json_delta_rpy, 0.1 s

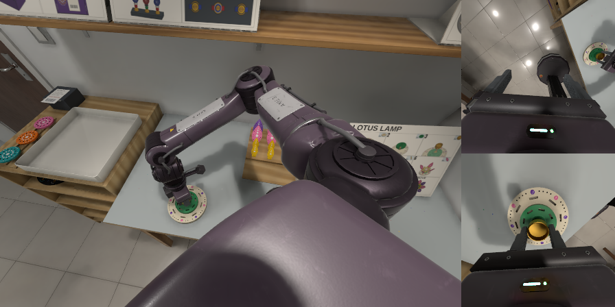R 418 -117 71, 0 0 -100, -97 24 0, 43. L 428 279 422, 0 0 -100, 0 -100 0, 110. Base. Head -45 54. Camera 107 -51 717, 42 -42 -81, -71 -71 0

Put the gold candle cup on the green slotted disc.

{"right": {"position": {"x": 0.4, "y": 0.0, "z": -0.1}, "rotation": {"roll": 0.0, "pitch": 0.0, "yaw": -12.9}, "grip": 0.30}}
